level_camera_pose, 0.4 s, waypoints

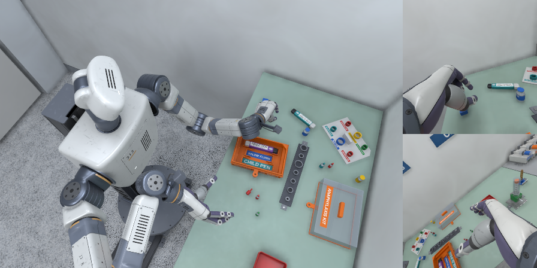R 42 825 211, 75 50 43, 37 22 -90, 96, tips 15 -12 123, 21 106 124, 4 106 125, -13 107 122, -28 104 102. L 301 1039 628, 52 83 22, -27 40 -88, 7, tips 15 -31 124, 15 -62 126, 7 -44 75, -10 -40 66, -21 -39 60. Base. Camera 1171, -2 89 46, 100 2 0
R510706303575550543537522410096t500500500i500500500m500500500r500500500l500500500 L575760407552583522473540412007t500500500i500500500m500500500r500500500l500500500 B500500500

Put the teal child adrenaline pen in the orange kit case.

L579761408551584520470539413007
